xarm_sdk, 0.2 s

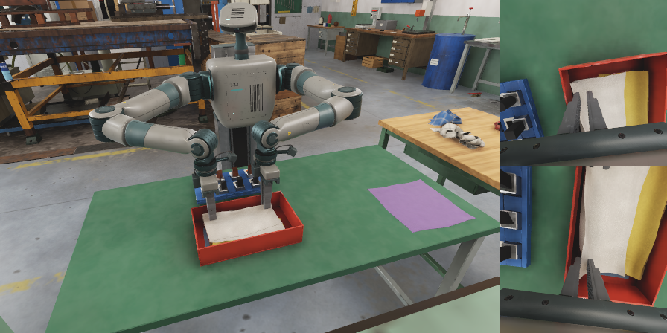R 597 -261 55, 0 1 -100, 100 -1 0, 14. L 598 -73 56, 0 0 -100, 100 -1 0, 14. Base. Camera 1317 -321 653, -83 23 -51, 28 96 -3
right.set_servo_cartesian([597.2, -260.6, 54.7, -179.9, -0.3, 89.5])
right.set_gripper_position(95)
left.set_servo_cartesian([598.0, -73.4, 55.7, 180.0, 0.0, 89.5])
left.set_gripper_position(96)
base.move(0.0, 0.0, 0.0)

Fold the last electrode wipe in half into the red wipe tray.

right.set_servo_cartesian([592.1, -260.4, 65.6, -180.0, -0.2, 89.5])
left.set_servo_cartesian([592.9, -73.1, 66.8, 180.0, 0.0, 89.5])
base.move(0.0, 0.1, 0.0)
